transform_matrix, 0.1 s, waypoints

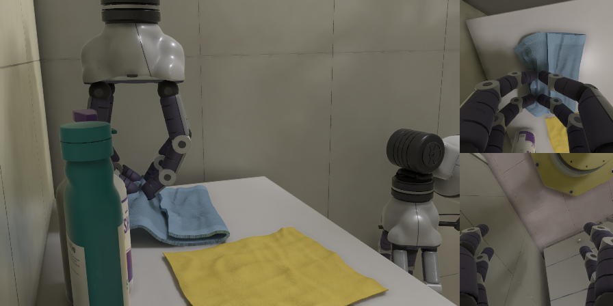R 397 -259 515, 0 0 -100, 0 100 0, 202, tips 29 -117 235, 29 116 235, -29 116 235, -29 -116 235. L 875 52 865, 1 0 -100, -96 -30 -1, 3, tips 29 15 233, 29 -13 232, -29 -14 233, -29 14 233. Camera 625 716 1063, 16 -96 -22, -99 -16 -2
right matrix: -1.000 0.000 0.000 0.397 0.000 1.000 0.001 -0.259 0.000 0.001 -1.000 0.515; gripper: 0.202; thumb: 0.029 -0.117 0.235; index: 0.029 0.116 0.235; middle: -0.029 0.116 0.235; ring: -0.029 -0.116 0.235
left matrix: 0.296 -0.955 0.010 0.875 -0.955 -0.296 -0.002 0.052 0.005 -0.009 -1.000 0.865; gripper: 0.003; thumb: 0.029 0.015 0.233; index: 0.029 -0.013 0.232; middle: -0.029 -0.014 0.233; ring: -0.029 0.014 0.233

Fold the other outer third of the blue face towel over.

right matrix: -1.000 0.000 0.000 0.397 0.000 1.000 0.000 -0.259 0.000 0.000 -1.000 0.515
left matrix: 0.297 -0.955 -0.003 0.846 -0.955 -0.297 -0.005 0.043 0.003 0.004 -1.000 0.895; gripper: 0.000; thumb: 0.029 0.009 0.231; index: 0.029 -0.005 0.229; middle: -0.029 -0.005 0.229; ring: -0.029 0.005 0.229
